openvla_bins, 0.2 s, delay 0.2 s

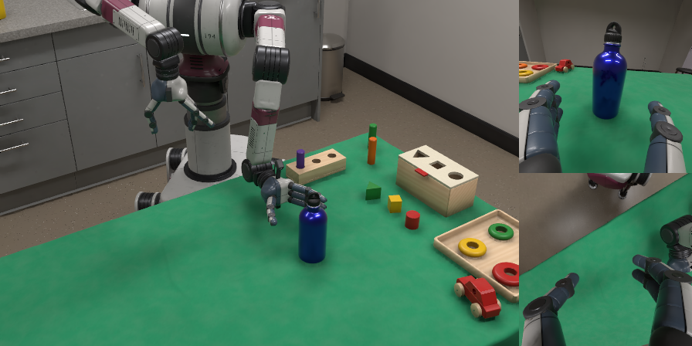R -232 -124 1789, 2 85 53, 99 -8 9, 80, tips 0 -49 145, 23 47 146, 0 48 147, -23 103 129. L 100 106 1765, 46 50 -73, -89 25 -39, 126, tips 0 75 145, 23 -74 147, 0 -74 147, -23 -74 146. Camera 1100, -2 -85 -53

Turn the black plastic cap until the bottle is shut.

done
